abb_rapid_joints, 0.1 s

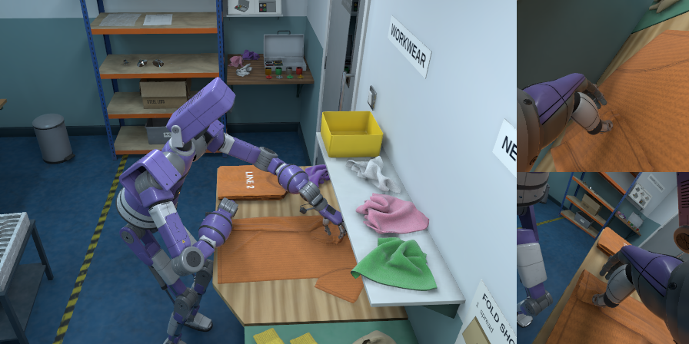R joints 68 27 -80 125 67 -59 -29, 213 98 835, -8 17 -98, -41 89 19, 42, tips 15 18 124, 21 76 125, 4 75 125, -13 76 121. L joints 81 32 -60 73 30 -52 35, 687 188 836, 15 7 -99, -98 11 -14, 34, tips 15 -22 124, 21 -71 125, 4 -72 125, -13 -71 121. Torso joints 421. Base. Camera 932 -1293 2141, -31 77 -56, 92 38 1
T_ROB_R: MoveAbsJ [67.6,26.9,-79.9,125.3,67.5,-58.9,-29.1], vmax, fine, tool0;
T_ROB_R: g_MoveTo 42.1;
T_ROB_R: Set_thumb [14.9,18.3,124.2];
T_ROB_R: Set_index [20.6,75.5,125.2];
T_ROB_R: Set_middle [3.7,75.3,125.4];
T_ROB_R: Set_ring [-12.6,75.9,121.3];
T_ROB_L: MoveAbsJ [81.3,32.1,-60.2,72.9,30.4,-52.4,35.4], vmax, fine, tool0;
T_ROB_L: g_MoveTo 34.2;
T_ROB_L: Set_thumb [15.4,-22.3,124.0];
T_ROB_L: Set_index [21.5,-71.4,125.2];
T_ROB_L: Set_middle [4.2,-71.5,125.1];
T_ROB_L: Set_ring [-12.7,-71.3,121.1];
Set_torso [421.0];
Set_base [0.0,0.0,0.0];

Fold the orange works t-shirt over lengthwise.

T_ROB_R: MoveAbsJ [68.7,26.3,-79.3,126.3,67.5,-60.4,-27.0], vmax, fine, tool0;
T_ROB_R: g_MoveTo 42.0;
T_ROB_R: Set_thumb [14.8,18.1,124.3];
T_ROB_R: Set_middle [4.1,76.0,125.3];
T_ROB_R: Set_ring [-12.6,75.5,121.7];
T_ROB_L: MoveAbsJ [81.6,32.8,-59.9,74.6,30.8,-53.7,35.5], vmax, fine, tool0;
T_ROB_L: g_MoveTo 34.3;
T_ROB_L: Set_thumb [15.2,-21.6,124.1];
T_ROB_L: Set_index [21.6,-71.5,125.6];
T_ROB_L: Set_middle [4.1,-71.8,125.1];
T_ROB_L: Set_ring [-12.7,-71.1,121.4];
Set_base [-0.2,0.2,0.0];
